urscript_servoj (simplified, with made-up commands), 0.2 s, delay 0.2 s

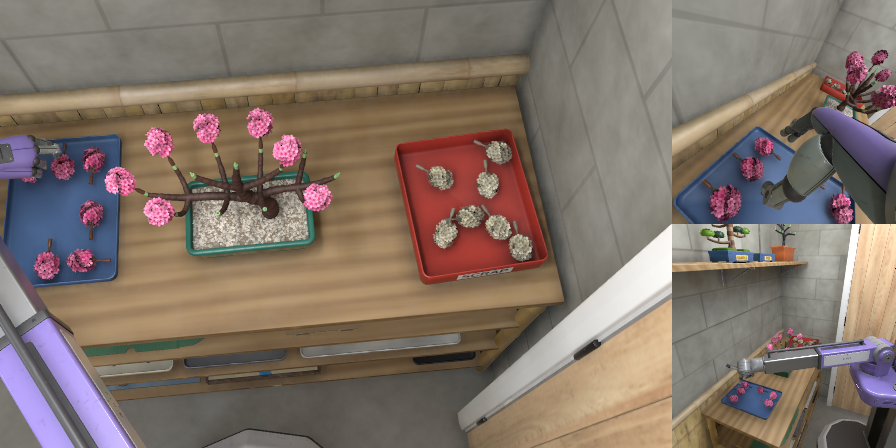R joints -16 88 255 -43 -89 120, 820 77 891, 32 -8 -95, -12 -99 5, 70, tips 15 5 122, 24 90 123, 6 90 123, -9 31 78, -18 32 70. Torso joints 601. Base. Camera 9 -212 2053, 36 -15 -92, -39 -92 0
servoj([-0.2816, 1.5308, 0.255, -0.7562, -1.5542, 2.1025])
rq_move(63)
set_thumb([0.015, 0.005, 0.122])
set_index([0.024, 0.090, 0.123])
set_middle([0.006, 0.090, 0.123])
set_ring([-0.009, 0.031, 0.078])
set_little([-0.018, 0.032, 0.070])
set_torso([0.601])
set_base([0.000, 0.000, 0.0000])

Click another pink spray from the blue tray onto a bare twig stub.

servoj([-0.3358, 1.4269, 0.239, -0.7814, -1.3134, 2.6961])
set_index([0.024, 0.090, 0.122])
set_base([0.000, 0.000, 0.0001])
